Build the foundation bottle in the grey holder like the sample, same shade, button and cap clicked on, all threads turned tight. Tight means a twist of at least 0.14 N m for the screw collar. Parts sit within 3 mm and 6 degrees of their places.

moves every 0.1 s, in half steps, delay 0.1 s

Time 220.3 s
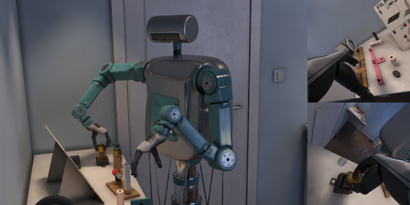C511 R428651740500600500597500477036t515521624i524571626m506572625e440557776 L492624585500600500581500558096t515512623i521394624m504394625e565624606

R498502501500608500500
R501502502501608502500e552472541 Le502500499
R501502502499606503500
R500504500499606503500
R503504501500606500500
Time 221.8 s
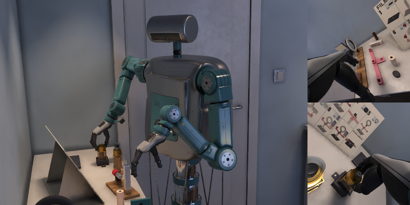C511 R427651741500600500405500469030t507524623i526571626m506567623e469548793 L492624585500600500581500558096t515512623i521394624m504394625e565623606

R504500492500502500500
Rt516522494i496483495
hold
Rt517522494
hold
Rt519522494
hold
Rt510512498i498491498m500497499
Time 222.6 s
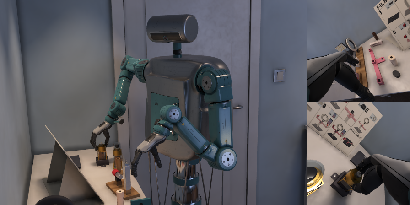C511 R427651741500600500405500470030t508524623i525572625m506567623e468549793 L492624585500600500581500558096t515512623i521394624m504394625e565623606

R506502492498502501500t497499500i501500500m500502501e490500497
R505502490497502499500t496498500i501500500m500504501e485498494
Rt498497500i500501500m500504501
R502490495500502500500t500497500i500501500m500504500
R502468495500508500500t500497500i500502500m500503500
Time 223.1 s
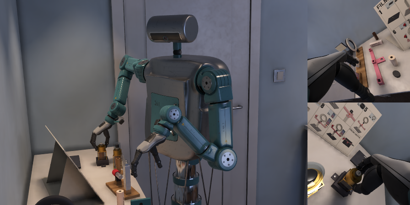C511 R428651740500600500404500472034t507522623i525574626m506569624e467548792 L492624585500600500581500558096t515512623i521394624m504394625e565624606

R498450511500516500500t504490501i500508500m500510501
R490446537500524500500t506491501i499507500
R482462565500530500500t506494501i499504500
R475494587500532500500m501503501
R470520597500534500500t502500500
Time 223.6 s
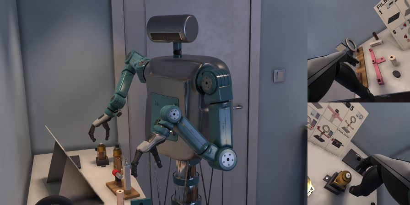C511 R425641750500600500400500492052t513513624i524581626m506579625e478540795 L492624585500600500581500558096t515512623i521394624m504394625e565624606

R468532600501534502500i500499500
R470534599501532502500
R472536598500532500500
R472538596500534500500
R471542594502534499500
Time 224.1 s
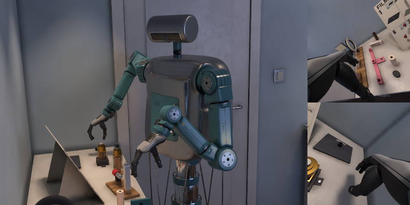C511 R418650776500600499402500522052t514513624i524580626m507580626e479545795 L492624585500600500581500558096t515512623i521394624m504394625e565624606

R475548587502532499500
R477554575502532499500
R485554554501528502500e465538491
R490544533503520501500e443516481
R496534512502512499500e416494465
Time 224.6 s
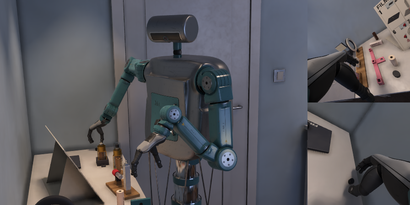C511 R413663795500600499412500548052t514513624i524580626m507580626e469553793 L492624585500600500581500558096t515512623i521394624m504394625e565624606

R500520500500506500500e436492473
hold
hold
hold
hold
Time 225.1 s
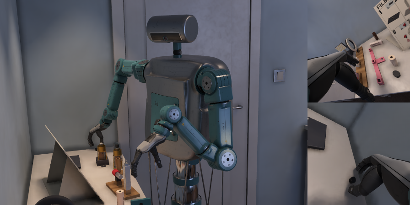C511 R412666795500600499414500551052t514513624i524580626m507580626e461552790 L492624585500600500581500558096t515512623i521394624m504394625e565624606

R500514500t501501500i500498500m500498500e480504490
R503524501t501505500i500495500m500495500e459510478
R502526499i500495500m500495500e458510476
R502518499t500505500i500494500m500495500e470508481
Rt500504500i500494500m500494500
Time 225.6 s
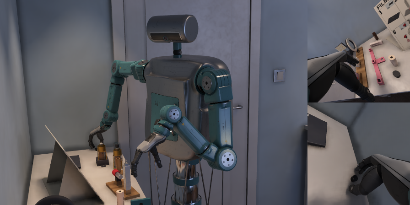C511 R413670795500600499414500551044t515517624i524576626m507575626e453554786 L492624585500600500581500558096t515512623i521394624m504394625e565624606

R501502502t500504500i500494500m500494500
Rt500504500i500494500m500494500
Rt500504500i500493500m500494500
Rt500504500i500493500m500494500
Rt500504500i500493500m500494500
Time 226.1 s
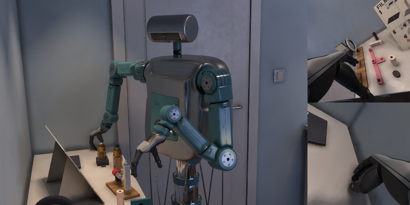C511 R413671796500600499414500551028t515523624i524566626m507566626e453554785 L492624585500600500581500558096t515512623i521394624m504394625e565623606

Rt500504500i500493500m500494500
Rt500504500i500493500m500494500
Rt500505500i500493499m500494499
Rt500505500i500493499m500494499
Rt500501500i500496500m500499500
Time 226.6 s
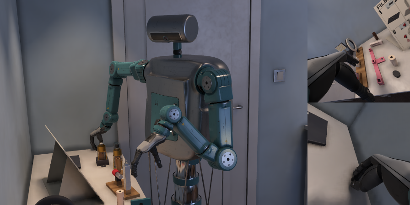C511 R413671796500600500414500551014t516528625i524556626m507557625e453554785 L492624585500600500581500558096t515512623i521394624m504394625e565623606

R500498500500498500500t500506498i499497499m499498499
R502478499500490500500t501512497i498496498m499496498
R501454497500480500500t501515496i498495497m499494497
R503430497500472500500t501511497m500495498
R502416493500464500500t501512497i498493498m500493497
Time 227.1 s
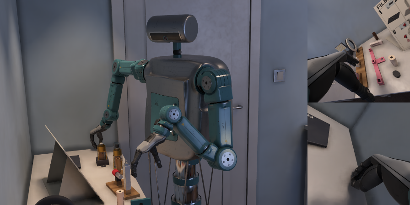C511 R413665795500600500410500543011t515530624i524555625m506557625e462548790 L492624585500600500581500558096t515512623i521394624m504394625e565623606

R504412482500460500500t501513497i498492498
R508416468500460500500
R512424454498462501500t501514496
R517434444498462501500
R520446434500460500500
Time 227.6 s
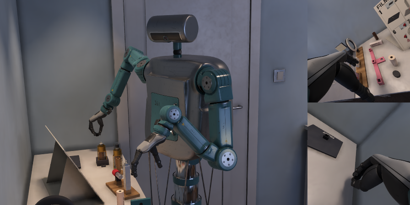C511 R415645789500600500401500513011t515529624i524554626m507556625e474535793 L492624585500600500581500558096t515512623i521394624m504394625e565623606

R521454425500460500500
R523464420498462501500
R525470418497462499500
R525474418499462498500
R525476418500460500500
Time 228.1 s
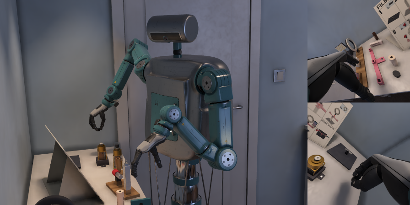C511 R421632767500600500404500474011t515530624i524554626m507557625e479524791 L492624585500600500581500558096t515512623i521394624m504394625e565623606

R524478416498460501500e485480488
R524480416498462501500e478482486
R525490418499462498500
R521502425499462498500
R515520446498468501500
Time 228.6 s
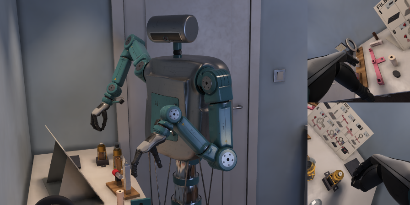C511 R427628745500600500419500442011t515530624i524554626m507557625e472520788 L492624585500600500581500558096t515512623i521394624m504394625e565624606

R509532470498476501500
R502526489500486500500
R501514497
hold
R500502500
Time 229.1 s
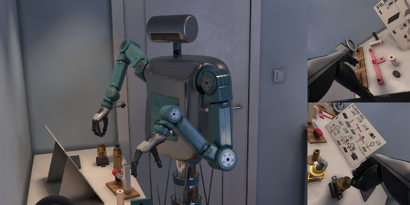C511 R429633740500600500429500430011t515530624i524554626m507557625e469525789 L492624585500600500581500558096t515512623i521394624m504394625e565624606

hold
hold
hold
R496512495
R493524492
R494532496
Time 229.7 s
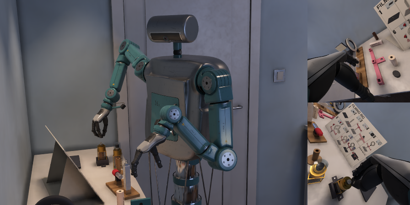C511 R428636739500600500428500430011t515530624i524554626m507557625e466528788 L492624585500600500581500558096t515512623i521394624m504394625e565624606

R497532499
R500526500
R500518500
R500510500
hold
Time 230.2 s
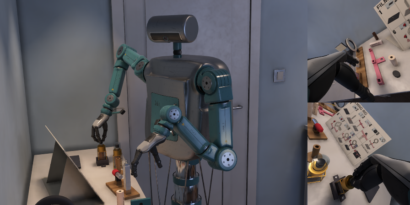C511 R427642738500600500428500430011t515530624i524554626m507557625e464533789 L492624585500600500581500558096t515512623i521394624m504394625e565624606

hold
hold
hold
R500500500500502500500t501507499i499496499m500496499
R500500500500504500500t500501500i500499500m500499500
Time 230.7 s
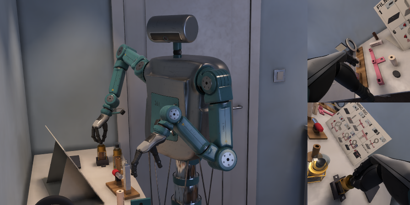C511 R427642739500600500428500431011t515529624i524554626m507557626e464533789 L492624585500600500581500558096t515512623i521394624m504394625e565624606

Rt500499500i500501500m500501500
Rt500499500i500502500m500502500
Rt500498499i500503499m500502499
R500500500t500498500i500503500m500503500
R500492500500498500500t500493500i499512500m500510500
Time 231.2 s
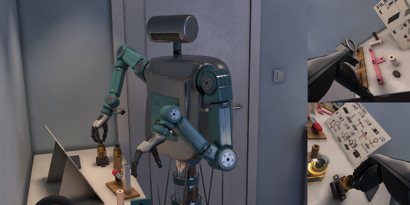C511 R427642738500600500427500431017t515526624i524557626m507559625e464533789 L492624585500600500581500558096t515512623i521394624m504394625e565624606

R500482500t500495500i500512500m500509500
R500476500500498500500t500498500
R499474498t500502500
R494484494t500503500i500501500
R486494490
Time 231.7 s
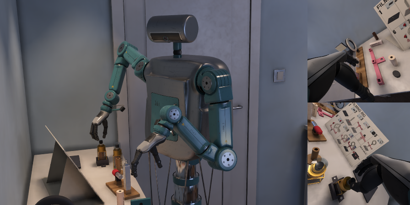C511 R427637738500600500428500431030t515524625i524569626m507568625e465528788 L492624585500600500581500558096t515512623i521394624m504394625e565624606

R482500485
R483502487
R491502492
R497500497
hold
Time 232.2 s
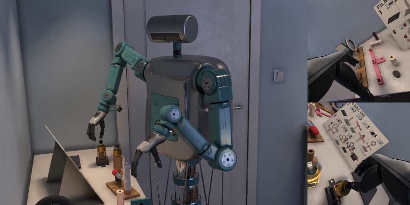C511 R424637736500600500428500430029t515525624i524569626m507568625e461529787 L492624585500600500581500558096t515512623i521394624m504394625e565624606

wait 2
R500508500
R500516500
R500520500
R500520500
R501524502t500501500
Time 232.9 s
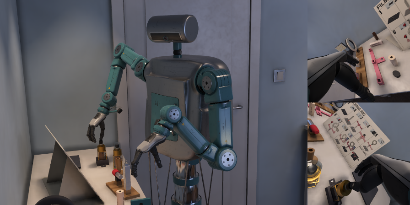C511 R424639735500600500428500430030t515524624i524569626m507568625e460531787 L492624585500600500581500558096t515512623i521394624m504394625e565624606

R500528500
R498530501
R498526501
R498514501t501501501
R498498501
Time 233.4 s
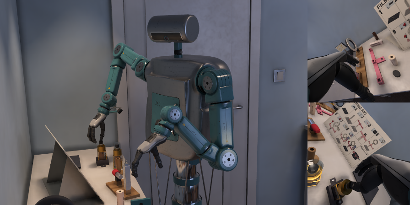C511 R424640736501600501428502430028t515526624i524569626m507568625e459531786 L492624585500600500581500558096t515512623i521394624m504394625e565624606

R497488499
R499480498
R508482506
R516492516t500499500
R519500519
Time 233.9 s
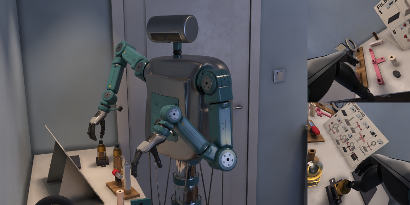C511 R426637737500600500428500430028t515526625i524569626m507568625e464529788 L492624585500600500581500558096t515512623i521394624m504394625e565624606

R517502518
R512512511
R503524503
R500530500e483524499
R500526500
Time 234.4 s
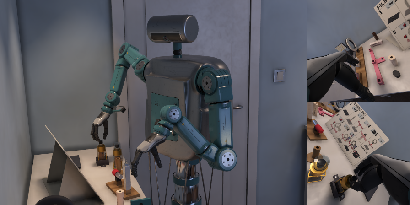C511 R428641739500600500428500430029t515525625i524569626m507568625e466532790 L492624585500600500581500558096t515512623i521394624m504394625e565624606

R500516500
hold
hold
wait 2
R500500500500502500500t500506500i500494500m500494500
hold
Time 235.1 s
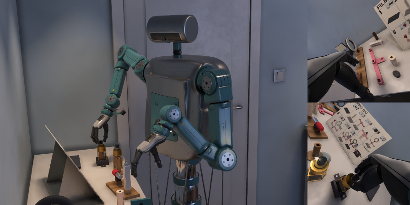C511 R428643740500600500428500431028t515525625i524569626m507568625e465534790 L492624585500600500581500558096t515512623i521394624m504394625e565624606

R500500500500502500500t500506500i500493500m500494500
Rt500505500i500493500m500494500
Rt500505500i500493500m500494500
Rt500501499i500498499m500499499
Rt500506498i499497498m499498498
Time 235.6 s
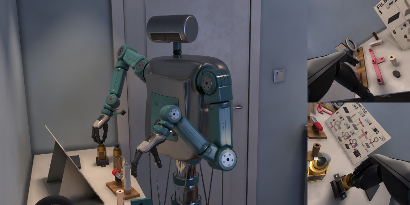C511 R428643739500600500427500431014t516531625i524560626m507561626e465534789 L492624585500600500581500558096t515512623i521394624m504394625e565624606

R501500502t501512496i499495498m499496497
R500494500500498500500t501514496i498494498m499494498
R500490500t501511497m500495498
R500492500500498500500t500508497i499495498
hold
R500498500
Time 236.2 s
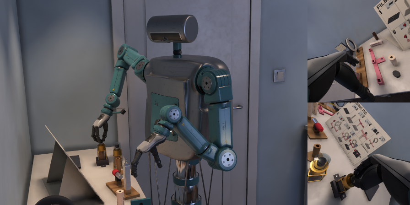C511 R428641740500600500428500431012t515533624i524559625m506560625e465533789 L492624585500600500581500558096t515512623i521394624m504394625e565624606

Ri499496499
hold
R500498500
Rt501510497i499495498
Rt501512497i499494498m500495498
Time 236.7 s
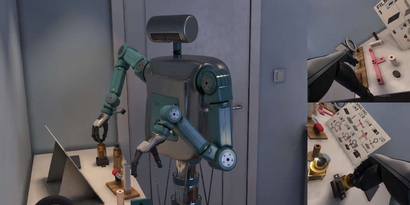C511 R428641740500600500428500431012t515533624i524559625m506560625e465532789 L492624585500600500581500558096t515512623i521394624m504394625e565624606

Rt501513497m500494498
R500502500t500506498i499497499m500497499
R500508500t500499500i499500500m500499500
R500498500500504500500i500501500m500501500
R500474500500510500500t500499500i500502500m500502500
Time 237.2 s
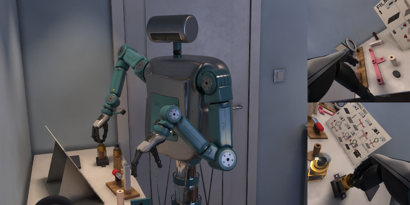C511 R428642740500600500428500431014t515531624i524560625m506561626e465533789 L492624585500600500581500558096t515512623i521394624m504394625e565624606

R514464510500520500500t500498500i500502500m500503500
R537474528500530500500t500495500i500506500m500505500
R555498543500534500500t500490500i500511500m500510500
R560526547500536500500t500485500i500515500m500514500e542512517
R557548544500536500500t500486500i500515500m500514500e520534516
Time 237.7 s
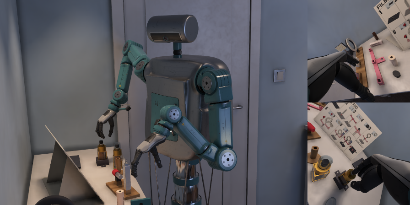C511 R436638746500600500414500449030t515524624i524569625m507569625e473527790 L492624585500600500581500558096t515512623i521394624m504394625e565624606

R549560538500534500500e498548511
R538566531499534498500m500505500e460554501
R529570522499536498500e423566486
R517564513502532499500e411568475
R506554506502522499500e419562468
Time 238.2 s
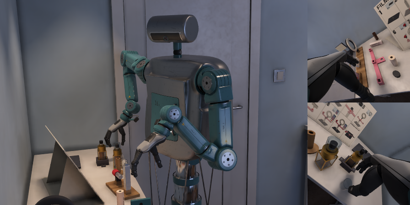C511 R447656754500600499402500482054t515512624i524581625m507581626e463543790 L492624585500600500581500558096t515512623i521394624m504394625e565624606

R503536501502512499500
R502516499500506500500
hold
R500500500
hold
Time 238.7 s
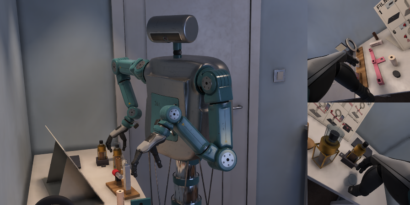C511 R447660754500600499401500488054t515512624i524581625m507581626e456549787 L492624585500600500581500558096t515512623i521394624m504394625e565624606

hold
R500518500t500506500i500495500m500495500
R500536500
R500536500t500506500i500495500m500495500
R500524500t500504500i500495500m500495500
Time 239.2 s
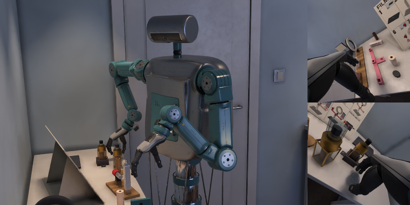C511 R447666754500600499401500487044t515518624i524576625m507577625e451555784 L492624585500600500581500558096t515512623i521394624m504394625e565624606

R501512502t500504500i500495500m500495500
Ri500495500m500495500
R500500500t500504500i500495500m500495500
Rt500504500i500495500m500495500
Rt500504500i500495500m500494500
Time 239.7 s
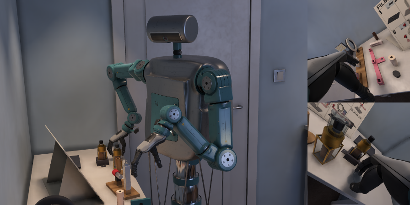C511 R447667754500600499401500487033t515522624i524570625m507570626e450556783 L492624585500600500581500558096t515512623i521394624m504394625e565624606

R500496500t500502500i500499500m500498500
R500480500500492500500t500508498i499497499m500497498e515476512
R500458500500482500500t501515496i499495498m500495497e528448520 Le505496502
R501432502500474500500t501516496i499493498m499493497e545418527
R500414500500466500500t501516496i499492498m499492497e557392525
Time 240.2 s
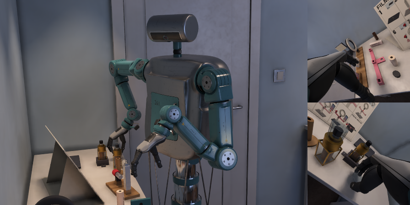C511 R448659754500600500403500477029t515524624i524568625m506568625e455546787 L492624585500600500581500558096t515512623i521394624m504394625e565623606

R494404496500464500500i499491498e569386517
R491406492500462500500t501515497e572390505
R482410485498462501500e573404498
R471416478498464501500e567420492
R457426466500464500500
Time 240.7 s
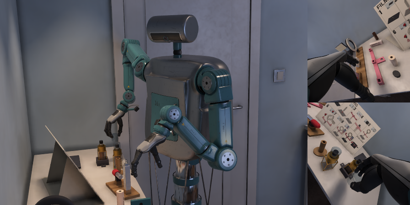C511 R444635751500600500416500446029t515524624i524567625m506568625e473520788 L492624585500600500581500558096t515512623i521394624m504394625e565624606

R447442457500466500500
R436466450500474500500
R434490449498486501500
R455518460497494499500
R478534480
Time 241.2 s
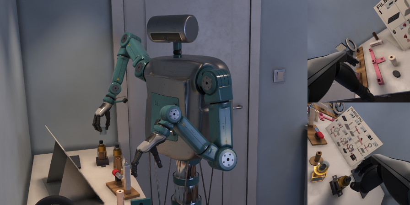C511 R429628740500600500428500430029t515524624i524567625m506568625e467517784 L492624585500600500581500558096t515512623i521394624m504394625e565624606

R494528496e463518491
R498514501e481508494
Re493502498
hold
hold
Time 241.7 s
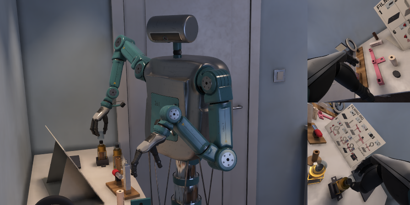C511 R428632739500600500428500430029t515524624i524567625m506568625e462520783 L492624585500600500581500558096t515512623i521394624m504394625e565623606

hold
hold
R502516499
R504530499
R504536499
R500534500
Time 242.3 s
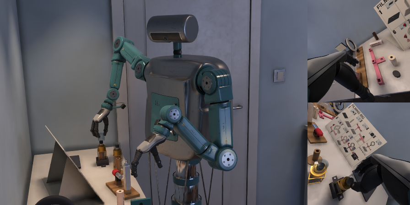C511 R429636739500600499428500430029t515524624i524567625m506568625e459524784 L492624585500600500581500558096t515512623i521394624m504394625e565623606

R500528500
R500522500
hold
Rm500494499
hold
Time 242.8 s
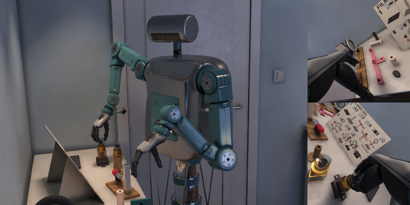C511 R429641739500600499428499430029t515523624i524567625m506567624e457528784 L492624585500600500581500558096t515512623i521394624m504394625e565623606

hold
hold
R501504502502502499500t501508498i499496499m500497499
R499504503502504499500t499500500i500499500m500499500
Rt500499500i500501500m500501500
Rt500499500i500502500m500502500
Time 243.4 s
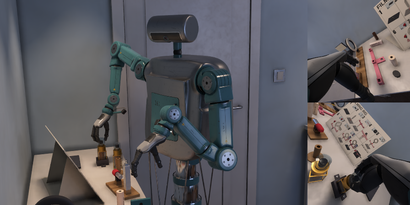C511 R429641739500600500427500431031t515521625i524567625m506567625e456528784 L492624585500600500581500558096t515512623i521394624m504394625e565624606

R500502500t500499500i500503500m500503500
R500498500t500498500i500503500m500503500
R500488500500498500500t500495500i500507500m500507500
R500474500500496500500t500496500
R502466499
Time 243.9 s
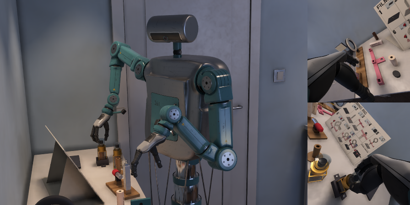C511 R429640739500600500428500431041t515518625i524574625m506574625e457526784 L492624585500600500581500558096t515512623i521394624m504394625e565624606

R499466498
R490478489t501500500i500501500
R478492480
R473500476
R475504477
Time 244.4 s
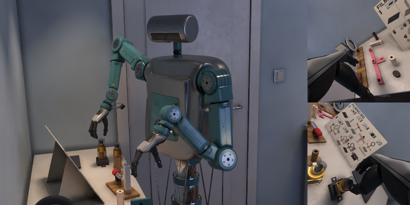C511 R426634737500600500428500430045t515517625i524577625m506576625e457522782 L492624585500600500581500558096t515512623i521394624m504394625e565623606

R485510486
R496516495
R500518500
R500520500
R500522500
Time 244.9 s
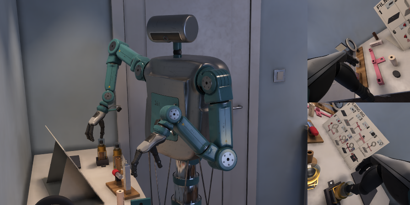C511 R423637734500600500428500430045t516516625i524577625m506576625e454525781 L492624585500600500581500558096t515512623i521394624m504394625e565623606

R498526501t499502500
R501528502498500501500
R501524502
R501512502
R501496502t500503500
